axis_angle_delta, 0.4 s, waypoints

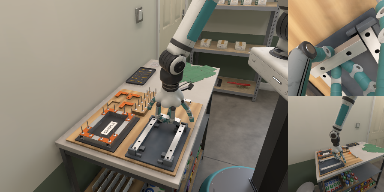R 517 88 64, 2 -15 -99, 38 92 -13, 16, tips 0 -18 146, 89 -29 145, 9 13 146, -9 13 146, -89 -29 145. Base. Camera 576 779 560, 4 -87 -50, -100 -3 -3

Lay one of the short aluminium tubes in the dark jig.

position: -0.1 0.1 -0.8; rotation: -0.92 0.38 0.01 1.0; gripper: 0.1; thumb: 0.0 1.5 -0.8; index: 0.0 0.0 0.0; middle: -0.1 -1.1 -0.5; ring: 0.2 -1.4 -0.7; little: 0.0 0.0 0.0
base: 0.0 0.0 0.0
